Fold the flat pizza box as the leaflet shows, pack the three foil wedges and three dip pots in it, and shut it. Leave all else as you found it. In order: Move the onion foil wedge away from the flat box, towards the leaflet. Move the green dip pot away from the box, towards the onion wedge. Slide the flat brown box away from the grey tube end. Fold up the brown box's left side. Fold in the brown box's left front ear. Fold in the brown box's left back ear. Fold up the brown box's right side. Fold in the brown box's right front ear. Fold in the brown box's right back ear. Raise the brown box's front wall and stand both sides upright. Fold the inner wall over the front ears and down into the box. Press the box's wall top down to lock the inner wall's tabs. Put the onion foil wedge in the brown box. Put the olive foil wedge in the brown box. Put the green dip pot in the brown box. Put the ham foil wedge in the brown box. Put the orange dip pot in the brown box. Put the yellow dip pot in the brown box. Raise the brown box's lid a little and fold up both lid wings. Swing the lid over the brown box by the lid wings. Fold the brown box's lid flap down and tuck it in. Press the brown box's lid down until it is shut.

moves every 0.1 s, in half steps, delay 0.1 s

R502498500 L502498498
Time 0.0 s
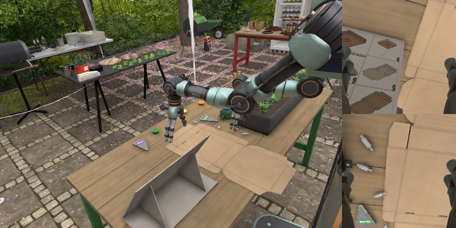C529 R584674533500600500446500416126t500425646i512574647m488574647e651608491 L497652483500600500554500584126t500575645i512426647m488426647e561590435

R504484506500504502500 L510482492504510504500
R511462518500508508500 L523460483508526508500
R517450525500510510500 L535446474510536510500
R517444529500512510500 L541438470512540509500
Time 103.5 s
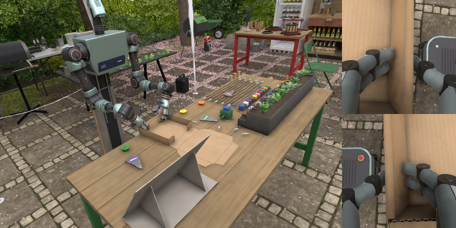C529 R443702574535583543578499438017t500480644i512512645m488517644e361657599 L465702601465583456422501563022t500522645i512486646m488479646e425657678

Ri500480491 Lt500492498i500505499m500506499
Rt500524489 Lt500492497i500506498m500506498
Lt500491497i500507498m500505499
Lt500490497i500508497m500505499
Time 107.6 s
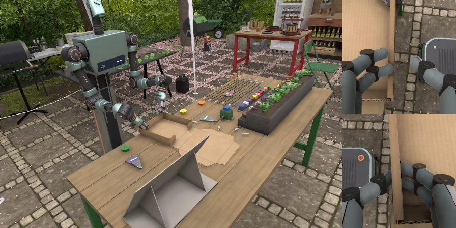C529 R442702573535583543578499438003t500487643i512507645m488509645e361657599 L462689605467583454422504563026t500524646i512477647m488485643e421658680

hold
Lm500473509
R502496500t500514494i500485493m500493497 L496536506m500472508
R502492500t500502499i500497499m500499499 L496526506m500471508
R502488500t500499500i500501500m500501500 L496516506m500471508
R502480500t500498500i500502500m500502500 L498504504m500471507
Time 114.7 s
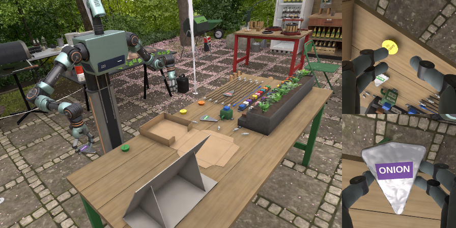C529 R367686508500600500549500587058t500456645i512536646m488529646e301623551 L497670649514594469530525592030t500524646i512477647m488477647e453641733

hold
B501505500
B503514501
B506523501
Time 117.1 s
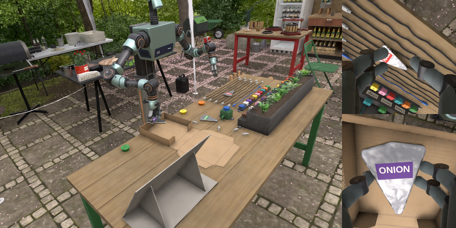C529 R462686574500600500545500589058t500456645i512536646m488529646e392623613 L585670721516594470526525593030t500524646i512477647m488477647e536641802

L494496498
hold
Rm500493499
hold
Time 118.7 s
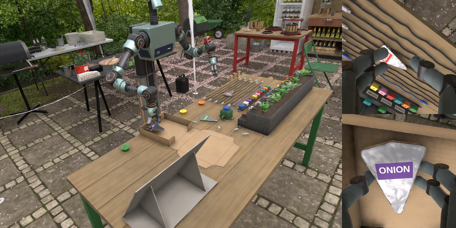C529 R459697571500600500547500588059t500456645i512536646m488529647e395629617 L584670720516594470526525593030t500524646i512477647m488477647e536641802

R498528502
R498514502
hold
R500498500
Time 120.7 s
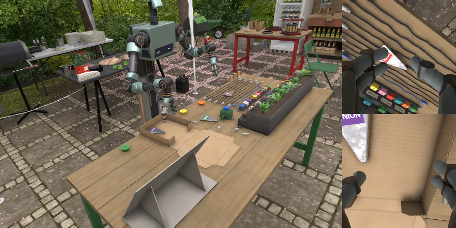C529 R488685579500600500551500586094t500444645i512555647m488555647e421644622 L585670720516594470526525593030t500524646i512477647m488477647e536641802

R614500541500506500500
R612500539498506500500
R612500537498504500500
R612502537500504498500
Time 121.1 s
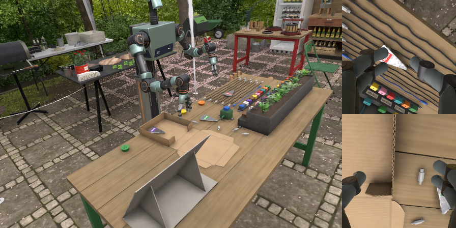C529 R513685587500600500554500584094t500444645i512555647m488555647e450649633 L585670721516594470526525593030t500524646i512477647m488477647e536641802

R612500539500506498500
R612500539
R612500537500504500500
R602500536500506500500
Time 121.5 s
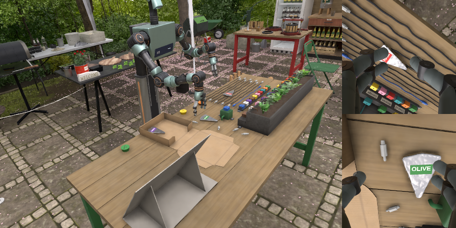C529 R539686595499600501557500582094t500444645i512555647m488555647e473643641 L585670721516594470526525593030t500524646i512477647m488477647e536641802

R563498523
hold
hold
hold
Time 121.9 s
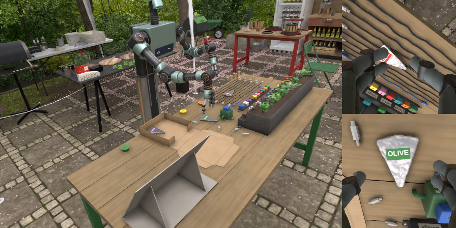C529 R550686599499600500559500581094t500444645i512555647m488555647e484635642 L585670721516594470526525593030t500524646i512477647m488477647e536641803

R496500500500500498500
hold
R498508500t500507500i500495500m500496500
R496524502
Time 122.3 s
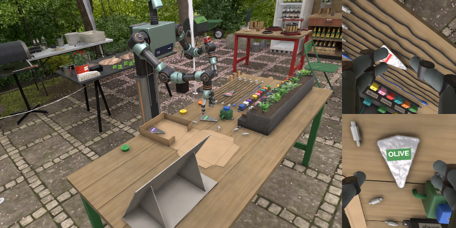C529 R550686599500600500559500581094t500444645i512555647m488555647e483635642 L585670721516594470526525593030t500524646i512477647m488477647e536641803

R494540502498498500500i500495500m500496500
R494550502t500502500i500495500m500495500
R496552502i500495500
R496548502500500498500t500501500i500495500m500495500
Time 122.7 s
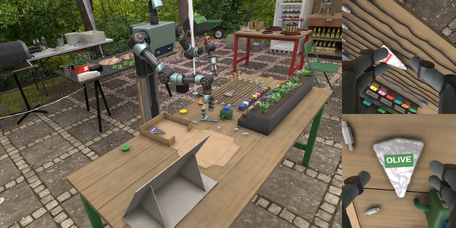C529 R550696600500600500558500582082t500450645i512549647m488550647e483636643 L585670721516594470526525593030t500524646i512477647m488477647e536641803

R498536500t500502500i500495500m500495500
R498522500t500503500i500495500m500495500
R498512500t500504500i500495500m500495500
R498508500i500495500m500495500
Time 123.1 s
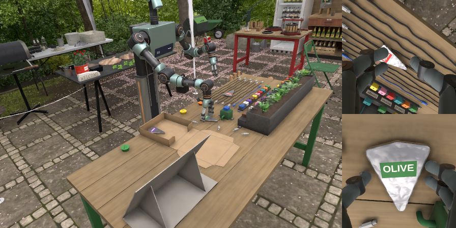C529 R550703600500600500558500582075t500452645i512543646m488544647e482637642 L585670721516594470526525593030t500524646i512477647m488477647e536641803

Rt500503500i500495500m500495500
Rt500503500i500495500m500495500
Rt500505500i500495500m500495500
Rt500505500i500499500m500495500
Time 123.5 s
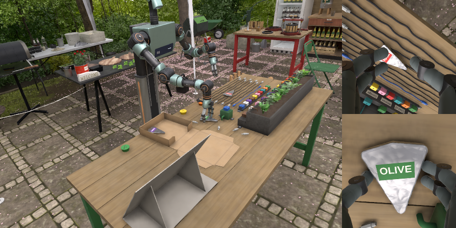C529 R550704600500600500558500582067t500455645i512539647m488539647e482636642 L585670721516594470526525593030t500524646i512477647m488477647e536641803

Rt500499500m500495500
Rt500499500m500495500
Rm500495500
R496498500i500499500m500495500
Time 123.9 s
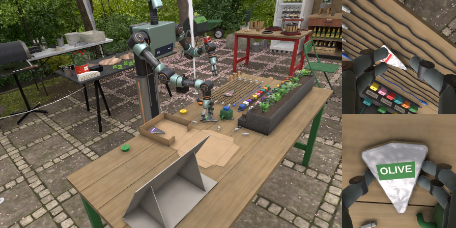C529 R550704600501600500558500582064t500455645i512539647m488534647e482636642 L585670721516594470526525593030t500524646i512477647m488477647e536641803

Rm500495500
Rt500502500i500499500m500499500
Rt500506500i500496500m500497499
Rt500510499i500494499m500495498
R498492500t500510499i500493499m500494498
R498462500t500510499i500493499m500492499
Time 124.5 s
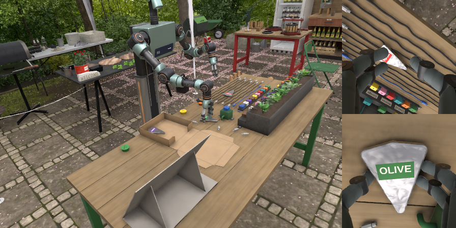C529 R549704600501600500558500582061t500456645i512538647m488531647e482637642 L585670721516594470526525593030t500524646i512477647m488477647e536641803

R496430500i500492499
R492418500500502500500t500510499
R484424499500506500500
R458446492500514500500
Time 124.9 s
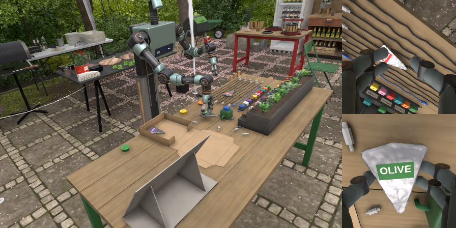C529 R549692600501600500558500581059t500458645i512537646m488530647e482637643 L585670721516594470526525593030t500524646i512477647m488477647e536641803

R427470485500524500500
R403488480500534498500
R389494477500540496500
R385498477498542494500
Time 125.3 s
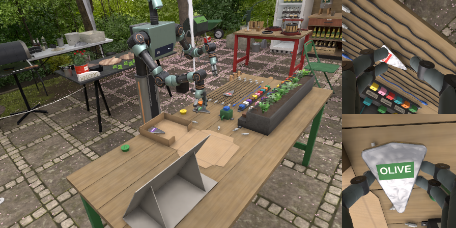C529 R535684597502600499572500570059t500458645i512537646m488530647e472645644 L585670721516594470526525593030t500524646i512477647m488477647e536641803

R383498477496544494500
R385500479500542498500
R387504479504540504500
R385506475506542506500
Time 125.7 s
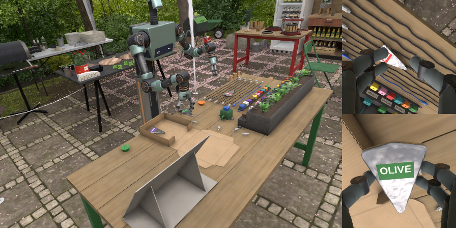C529 R510684593505600496590498544059t500458645i512537646m488530647e448652639 L584670721516594470526525593030t500524646i512477647m488477647e536641803

R385506475508542506500
R387504477506542504500
R391502481502540502500
R433498489500524502500
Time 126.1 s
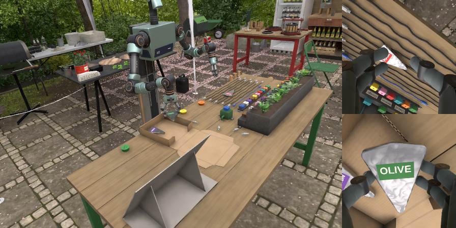C529 R488686588501600500598499517059t500458645i512537646m488530647e419647628 L585670720516594470526525593030t500524646i512477647m488477647e536641802

R478496497
hold
hold
hold
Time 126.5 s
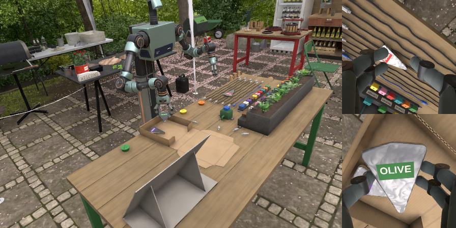C529 R477686586500600500600500503059t500458645i512537646m488530647e409642624 L584670721516594470526525593030t500524646i512477647m488477647e536641802

hold
R496534504500502498500
R496566506
R498562506
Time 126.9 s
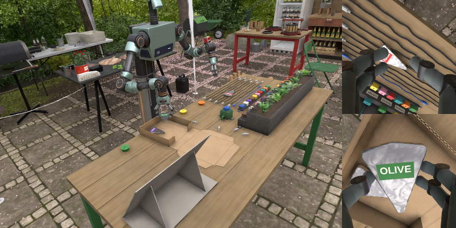C529 R477689587500600500600500502059t500458645i512537646m488530647e409643625 L584670720516594470526525593030t500524646i512477647m488477647e536641802

R500542502
R500534502
R498526500
R498516502
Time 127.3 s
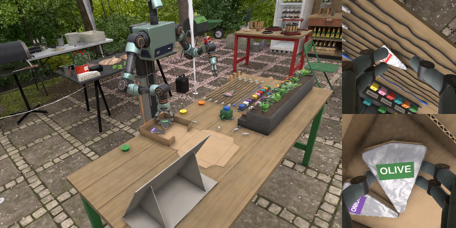C529 R477700587500600500600500502059t500458645i512537646m488530647e411647631 L584670720516594470526525593030t500524646i512477647m488477647e536641802

hold
hold
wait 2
R500498500t500507500i500495500m500494499
R500498498t500502500i500498500m500498500
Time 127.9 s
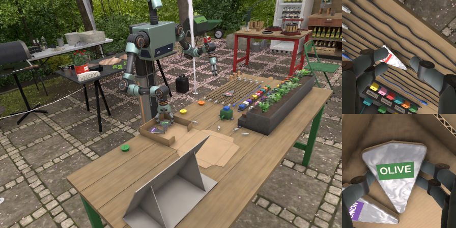C529 R477703587500600500600500502059t500458645i512537646m488530647e411647632 L584670720516594470526525593030t500524646i512477647m488477647e536641802

R500494500t500499500i500501500m500501500
R498482500t500498500i500502500m500502500
R498452500t500497500i500504500m500504500
R496426498500502500500t500496500i500504500m500504500
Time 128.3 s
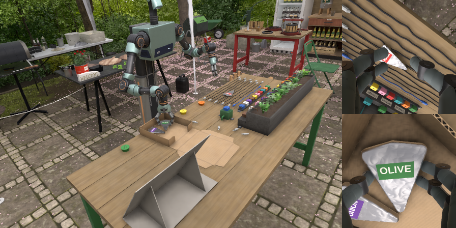C529 R477701587500600500600500502062t500456645i512538647m488532647e411647631 L584670720516594470526525593030t500524646i512477647m488477647e536641802

R488424491500512500500t500492500i500509500m500516500
R473436475500522500500t500495500
R448462450502540500500t500498500
R427484427502560500500t500501500
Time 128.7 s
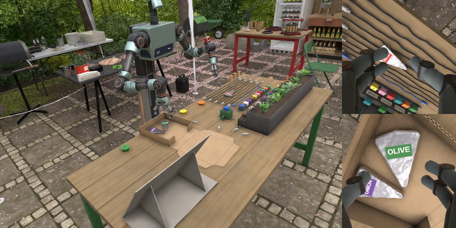C529 R474686584500600499600500494077t500450645i512545647m488543647e405639622 L584670721516594470526525593030t500524646i512477647m488477647e536641802

R418496413500570500500
R414500412500572500500
R414500412500574498500
R414500412500574498500
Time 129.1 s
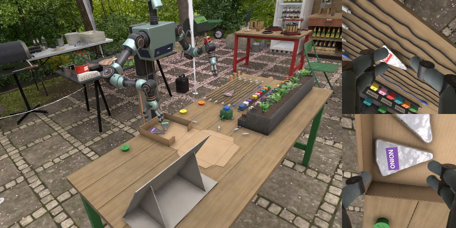C529 R457685567500600500585500447080t500450645i512548647m488548647e391617611 L584670720516594470526525593030t500524646i512477647m488477647e536641802

R414500410500572500500
R414500412500572500500
R412500408498574500500
R416502414498570502500
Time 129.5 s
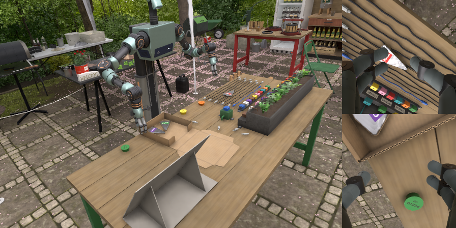C529 R438685547501600501543500410080t500450645i512548647m488548647e389606606 L584670720516594470526525593030t500524646i512477647m488477647e536641802

R423502421500566502500
R431500429500558502500
R446500446498546502500
R477502479498522502500
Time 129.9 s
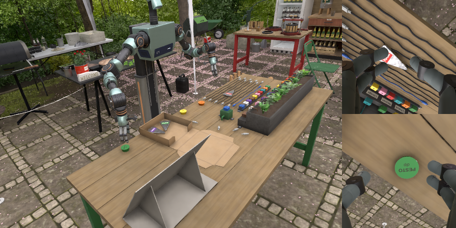C529 R420686528501600501493501400080t500450645i512548647m488548647e398612603 L584670720516594470526525593030t500524646i512477647m488477647e536641802

hold
hold
R500496502
hold
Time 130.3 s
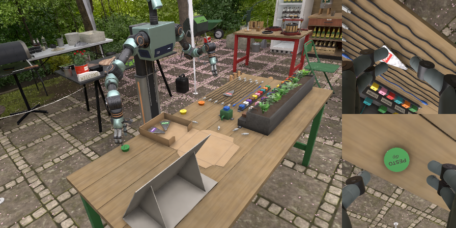C529 R417686525500600500483500401080t500450645i512548647m488548647e401613602 L584670720516594470526525593030t500524646i512477647m488477647e536641802

hold
hold
hold
R502496506
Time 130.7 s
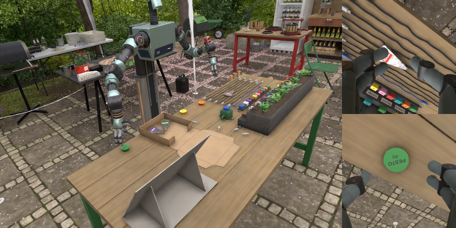C529 R417686525500600500484500401080t500450645i512548647m488548647e401613602 L584670720516594470526525593030t500524646i512477647m488477647e536641802

hold
hold
hold
R498514504t500506500i500495500m500496500
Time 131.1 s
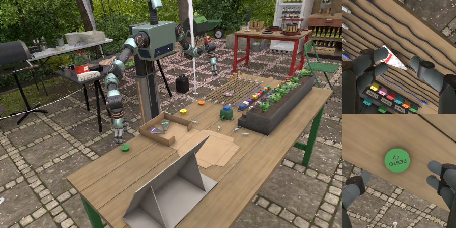C529 R417686526500600500484500401080t500450645i512548647m488548647e401613602 L584670720516594470526525593030t500524646i512477647m488477647e536641802

R498530506
R500544506i500495500
R500548504t500503500i500495500m500496500
R500548506t500504500i500495500m500495500
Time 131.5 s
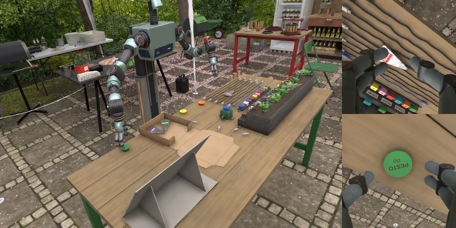C529 R417692526500600500484500401071t500455645i512543647m488545647e403616603 L584670720516594470526525593030t500524646i512477647m488477647e536641802

R500540502t500504500i500495500
R500528502t500505500i500495500m500495500
R500518504t500505500i500495500m500495500
R498510502t500505500i500495500m500495500
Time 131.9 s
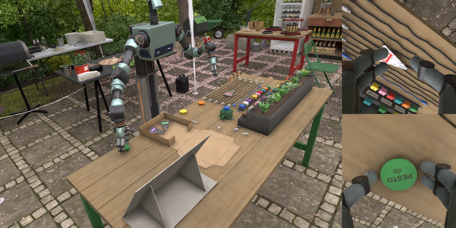C529 R417702527500600500484500401061t500460645i512538647m488540647e410619602 L584670720516594470526525593030t500524646i512477647m488477647e536641802

R498504500t500505500i500495500m500495500
R500500502t500505500i500495500m500495500
Rt500505500i500495500m500495500
Rt500505500i500495500m500495500
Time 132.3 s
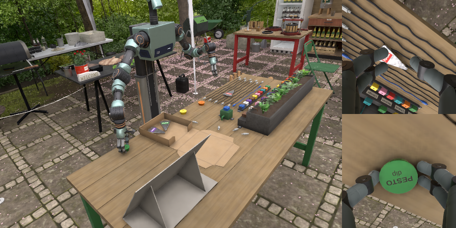C529 R417703526500600500484500401050t500466645i512532647m488534647e412620602 L584670720516594470526525593030t500524646i512477647m488477647e536641802

Rt500505500i500495500m500494500
Rt500501500i500499500m500494500
Rm500499500
Rt500504499i500497499m500498499
Rt500509498i500494498m500496498
Rt500511497i500493498m500493498
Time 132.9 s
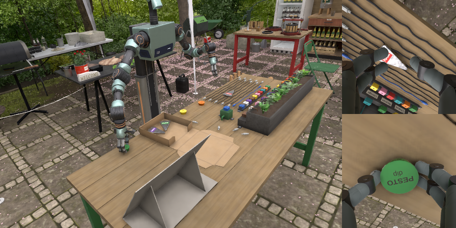C529 R417703526500600500484500401045t500468646i512530647m488530647e411620602 L584670720516594470526525593030t500524646i512477647m488477647e536641802

R498492502t500510498
R498462502i500493499
R498428502
R504416506500494498500
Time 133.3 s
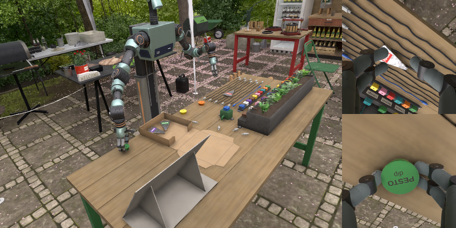C529 R417702526500600500484500401042t500470645i512529646m488529646e409619602 L584670720516594470526525593030t500524646i512477647m488477647e536641802

R515424513500488498500
R543446530500470500500
R572474549500448500500
R593492558500434500500
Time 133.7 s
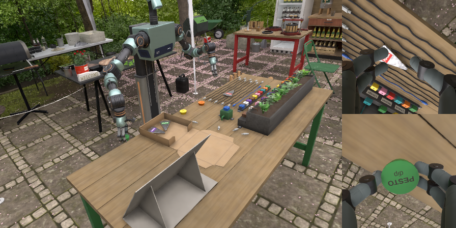C529 R422685529500600500496500400042t500470645i512529646m488529646e397612604 L584670720516594470526525593030t500524646i512477647m488477647e536641802

R599498562502428500500
R603502566502426498500
R605502568500424498500
R601500566500426500500
